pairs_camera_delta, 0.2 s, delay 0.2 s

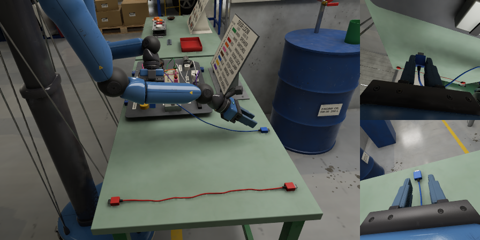R 276 1 988, 86 43 28, -3 58 -81, 37. L -112 -81 1039, 2 100 0, 99 -2 10, 23. Base. Camera 634, -4 -82 -56

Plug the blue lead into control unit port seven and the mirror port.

R: position x=-2 y=+0 z=+10 rotation rx=-1.1 ry=-1.6 rz=-1.7 | L: position x=+2 y=-5 z=+2 rotation rx=-0.5 ry=+4.4 rz=-2.4 grip=-23 | base forward=+0 left=+0 turn_left=+0.0
